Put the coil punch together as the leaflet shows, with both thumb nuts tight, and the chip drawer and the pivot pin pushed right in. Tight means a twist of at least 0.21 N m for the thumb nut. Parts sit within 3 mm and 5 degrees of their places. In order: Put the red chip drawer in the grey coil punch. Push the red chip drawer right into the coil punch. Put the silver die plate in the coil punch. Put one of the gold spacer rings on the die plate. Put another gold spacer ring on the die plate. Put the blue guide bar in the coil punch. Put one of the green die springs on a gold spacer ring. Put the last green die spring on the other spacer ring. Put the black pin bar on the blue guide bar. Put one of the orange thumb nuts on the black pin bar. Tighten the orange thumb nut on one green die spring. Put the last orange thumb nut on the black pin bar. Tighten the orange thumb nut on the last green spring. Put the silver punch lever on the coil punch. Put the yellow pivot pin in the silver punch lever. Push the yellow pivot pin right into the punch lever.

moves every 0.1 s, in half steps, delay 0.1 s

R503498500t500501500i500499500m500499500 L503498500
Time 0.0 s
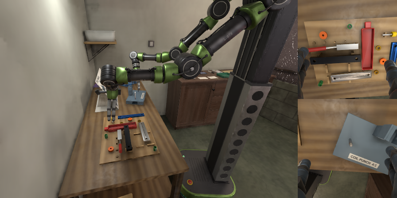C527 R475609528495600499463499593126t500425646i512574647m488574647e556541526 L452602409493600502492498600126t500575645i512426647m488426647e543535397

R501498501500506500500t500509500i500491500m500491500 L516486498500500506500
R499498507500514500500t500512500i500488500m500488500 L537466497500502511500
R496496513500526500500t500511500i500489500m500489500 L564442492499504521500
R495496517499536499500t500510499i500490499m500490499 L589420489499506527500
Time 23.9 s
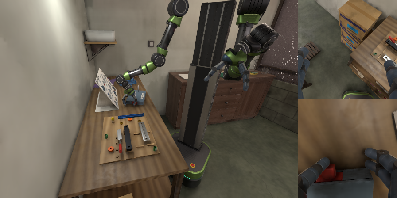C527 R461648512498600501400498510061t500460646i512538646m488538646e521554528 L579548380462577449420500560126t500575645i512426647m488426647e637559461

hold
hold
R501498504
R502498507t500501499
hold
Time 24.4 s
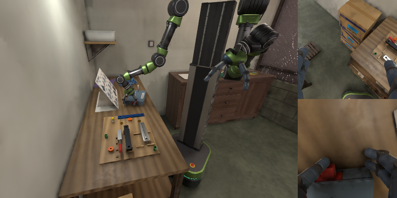C527 R461648513498600501401498510061t500460646i512538646m488538646e521555528 L579548380462577449420500560126t500575645i512426647m488426647e637559461

hold
hold
R501482487500500506500
R501464473502500513500
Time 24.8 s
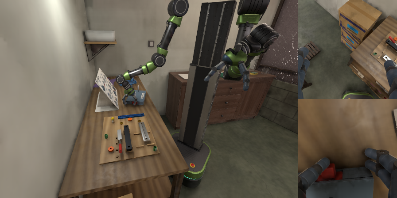C527 R461648513498600501401498510061t500461645i512538646m488538646e522555528 L579548380462577449420500560126t500575645i512426647m488426647e637559461

R502434466503498525500
R509414462503498534500
R532418444499494530500t500500501
R554436418495490520500
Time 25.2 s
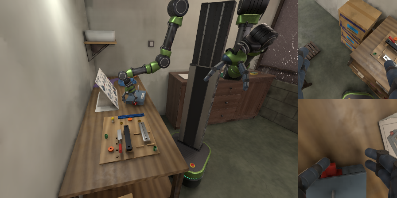C527 R461637507483599503402483509060t500461645i512538646m488538646e534558529 L579548380462577449420500560126t500575645i512426647m488426647e637559461

R569460394492488506500
R570474379491486497500
R564482370491484492500
R561482365493484490500
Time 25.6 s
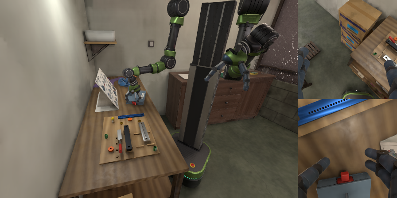C527 R472632489481598498402482503060t500461646i512538646m488538646e541559528 L579548380462577449420500560126t500575645i512426647m488426647e637559461

R557482363491484489500
R556480362491484489500
R551476361493484487500
R549476358493484487500
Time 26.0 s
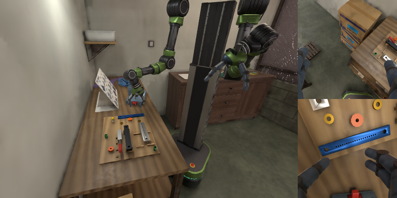C527 R480629468487599494401487495060t500461646i512538646m488538646e537558523 L579548380462577449420500560126t500575645i512426647m488426647e637559461

R543472355494484486500
R539472357494482486500
R534468358496482485500
R529468364497484486500
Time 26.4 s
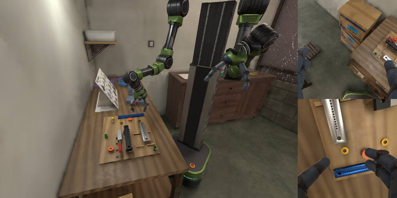C527 R486625445495599491401494486060t500461646i512538646m488538646e530554511 L579548380462577449420500560126t500575645i512426647m488426647e637559461

R522468379498486487500
R513472401498488490500
R506480436
R502488466
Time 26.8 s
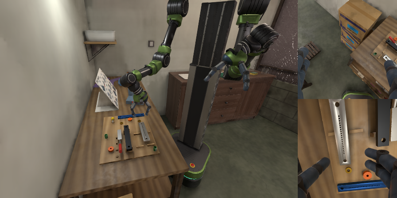C527 R489621428501599490402499479060t500461646i512538646m488538646e523548497 L579548380462577449420500560126t500575645i512426647m488426647e637559461

hold
hold
hold
hold
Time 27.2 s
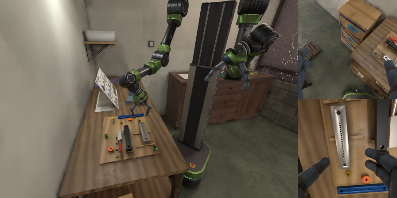C527 R489620426502599490402500479060t500461646i512538646m488538646e522547496 L579548380462577449420500560126t500575645i512426647m488426647e637559461

R501500501
R501510501e497508497 L501508501e500510497
R501526501e497524497 L501526501e500526497
R500544503e497540497 L500544503e500542500
R500556503e497550497 L500556503e500552503
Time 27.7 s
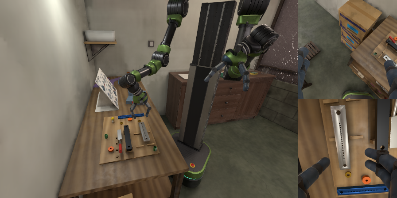C527 R489623426502599490402500479060t500461646i512538646m488538646e522549495 L579550380462577449420500560126t500575645i512426647m488426647e637562461

R500558503e497554497 L500558503e501556501
R501550501e499556499 L501552501e499556496
R501534501e499542499 L501534501e497542492
hold
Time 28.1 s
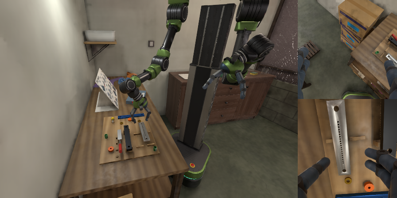C527 R489631426502599490402500479060t500461646i512538646m488538646e522558496 L579559380462577449420500560126t500575645i512426647m488426647e637571461

hold
hold
hold
Rt500486500i500485500m500485500
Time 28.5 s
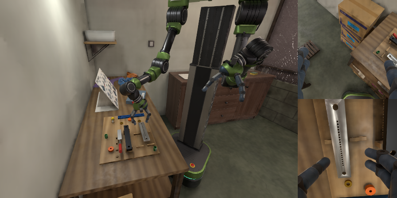C527 R489633426502599490402500479060t500461646i512538646m488538646e522559496 L579560380462577449420500560126t500575645i512426647m488426647e637572461

Ri500486501m500485501
Ri500486501m500485501
Ri500487500m500487500
hold
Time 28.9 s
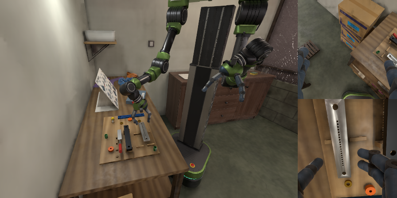C527 R489633426502599490402500479058t500447646i512523647m488522647e522559496 L579560380462577449420500560126t500575645i512426647m488426647e637572461

Rm500494499
hold
hold
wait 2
R500526503
